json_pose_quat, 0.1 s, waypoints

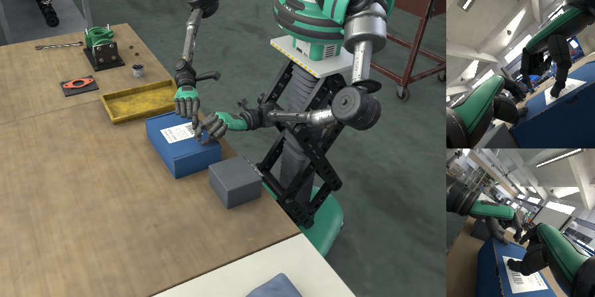R 455 58 104, 23 60 -77, 28 71 64, 26, tips 24 18 124, 15 75 125, 6 44 74, -10 40 66, -21 39 60. L 458 120 96, 82 1 -57, -57 0 -82, 17, tips 15 -32 124, 24 -63 125, 7 -64 125, -10 -40 66, -21 -39 60. Base. Camera 884 1063 893, -36 -69 -63, -89 46 0
{"right": {"position": [0.455, 0.058, 0.104], "rotation": [0.061, 0.175, 0.924, 0.335], "gripper": 0.026, "thumb": [0.024, 0.018, 0.124], "index": [0.015, 0.075, 0.125], "middle": [0.006, 0.044, 0.074], "ring": [-0.010, 0.040, 0.066], "little": [-0.021, 0.039, 0.060]}, "left": {"position": [0.458, 0.120, 0.096], "rotation": [0.333, -0.629, 0.624, -0.324], "gripper": 0.017, "thumb": [0.015, -0.032, 0.124], "index": [0.024, -0.063, 0.125], "middle": [0.007, -0.064, 0.125], "ring": [-0.010, -0.040, 0.066], "little": [-0.021, -0.039, 0.060]}, "base": [0.000, 0.000, 0.000]}

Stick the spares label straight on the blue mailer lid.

{"right": {"position": [0.477, 0.060, 0.099], "rotation": [0.061, 0.179, 0.923, 0.336], "gripper": 0.036, "thumb": [0.020, 0.009, 0.125]}, "left": {"position": [0.459, 0.121, 0.091], "rotation": [0.331, -0.631, 0.623, -0.323], "gripper": 0.033, "thumb": [0.014, -0.016, 0.126], "index": [0.024, -0.064, 0.125], "little": [-0.022, -0.039, 0.059]}}
